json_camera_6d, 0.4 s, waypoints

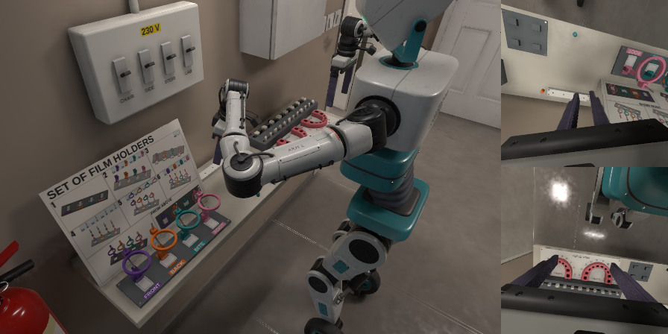R 338 -274 1256, -2 78 63, -59 50 -63, 128. L -105 -31 1074, -25 71 66, -27 60 -75, 25. Base. Camera 795, 2 -78 -63
{"right": {"position": [0.338, -0.274, 1.256], "rotation": [0.805, 0.383, -0.452, -0.593, 0.501, -0.631], "gripper": 0.128}, "left": {"position": [-0.105, -0.031, 1.074], "rotation": [0.930, 0.366, -0.040, -0.269, 0.603, -0.751], "gripper": 0.025}, "base": [0.000, 0.000, 0.000]}

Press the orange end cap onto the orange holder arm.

{"right": {"position": [0.339, -0.274, 1.256], "rotation": [0.805, 0.383, -0.453, -0.593, 0.500, -0.632], "gripper": 0.128}, "left": {"position": [-0.090, -0.060, 1.216], "rotation": [0.971, 0.166, 0.173, 0.030, 0.632, -0.775], "gripper": 0.022}, "base": [0.000, 0.000, 0.000]}
